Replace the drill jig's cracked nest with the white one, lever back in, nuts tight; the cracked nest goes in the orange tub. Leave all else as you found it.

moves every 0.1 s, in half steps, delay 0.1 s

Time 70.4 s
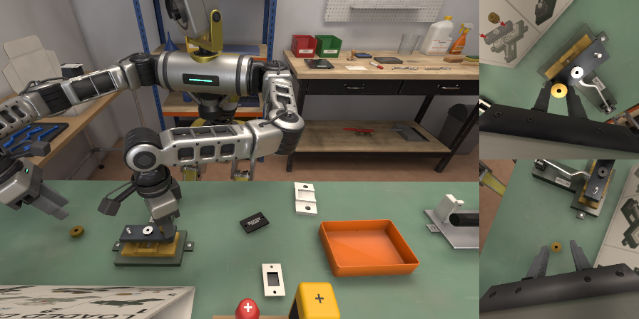C538 R398608341537592511554488417042e366568405 L458614332500600500436500577029e522569364

L502500501500386500500
L501500502500386500500
L501500502500386500500
L499500502500386500500
L499500502500386500500
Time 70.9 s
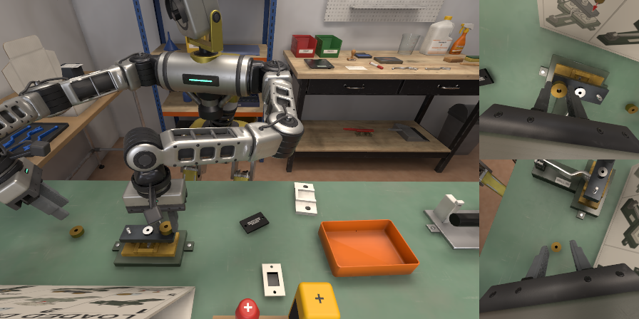C538 R398608341537592511554488417042e366568405 L458614332500600500404500473029e522571364

L499500502500386500500
L499500502500386500500e495514503
L499500502500386500500
L500500500500386500500
L500500500500394500510
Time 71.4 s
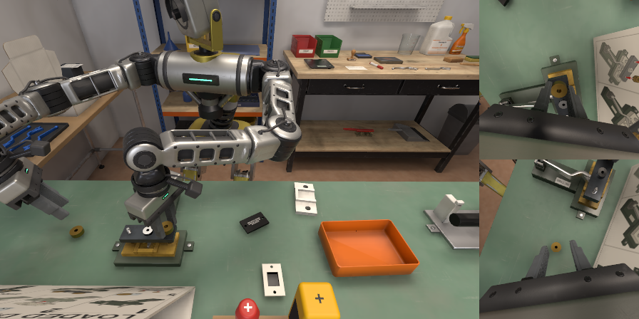C538 R398608341537592511554488417042e366567405 L458614333500600500475500403029e521574364

L500500500500432500509
L500500500500474500500
L500500500
hold
hold
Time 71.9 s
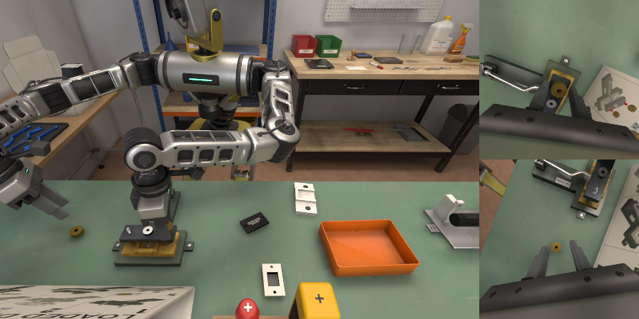C538 R398608341537592511554488417042e366567405 L458614333500600500516500401038e521574365

hold
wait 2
L500500500500546500500
L500500500500592500500
L500500500500612500500
L500500500500614500500
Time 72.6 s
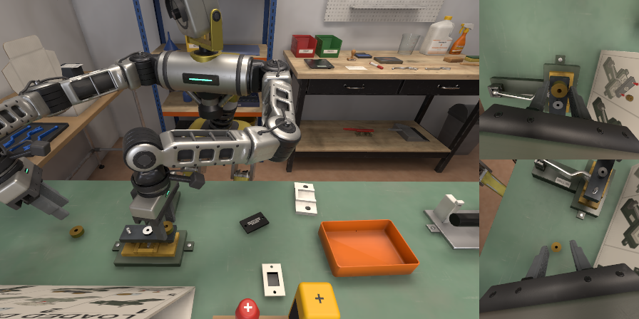C538 R398608341537592511554488417042e366567405 L458614333500600500463500407038e521573364

L500500500500614500500
L500500500500614500500
L500500500500614500500
L500500500500614500500
L500498500500614500500
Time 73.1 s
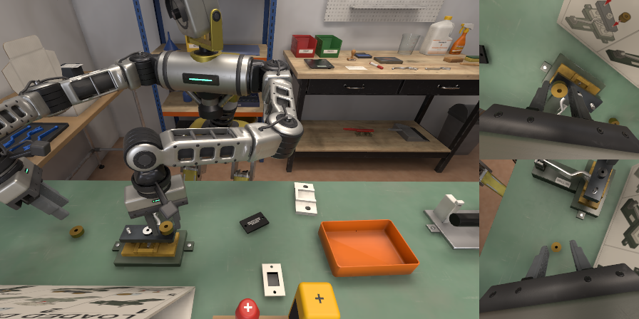C538 R398608341537592511554488417042e366567405 L458614333500600500401500485038e522570364

L500500500500614500500
L500500500500614500500
L500500500500614500500
L500500500501614498500
L500500500501612498500
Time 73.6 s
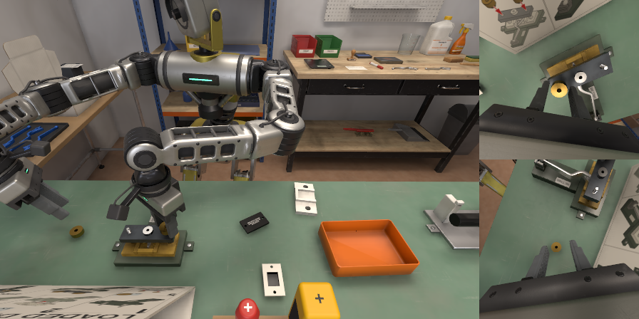C538 R398608341537592511554488417042e366567405 L458614333500600500437501578038e523568364

L500500500500612500500
L500500500502614501500
L500500500502614501500
L500500500500614500500
L500500500500614500500
